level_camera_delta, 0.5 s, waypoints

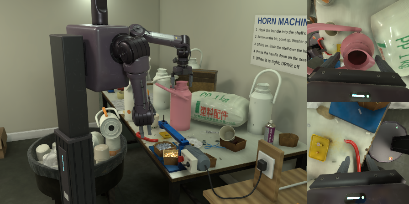R -40 675 1530, 13 98 -12, -67 0 -75, 50. L 178 432 1733, 0 100 0, 92 0 38, 110. Base. Camera 712, 0 30 95, 100 0 0

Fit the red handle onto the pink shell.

R501522500500500500500 L501509501500500500500 B500500500
